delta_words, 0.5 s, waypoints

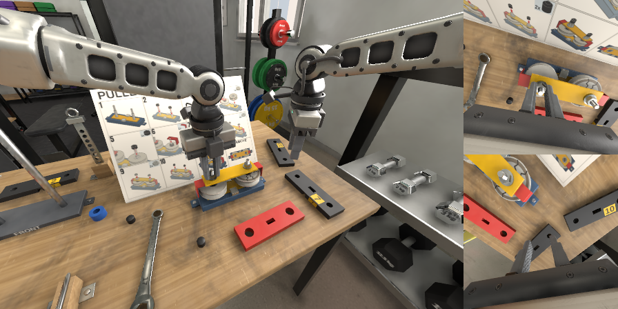R 167 256 377, 0 100 0, 16 0 99, 34. L -51 284 318, 0 100 0, 88 0 47, 16. Base. Head 0 36. Camera 378, 0 58 81, 100 0 0

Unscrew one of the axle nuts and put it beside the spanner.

R right 0 L right 0 ccw 63 close 16 B500500500 E500500
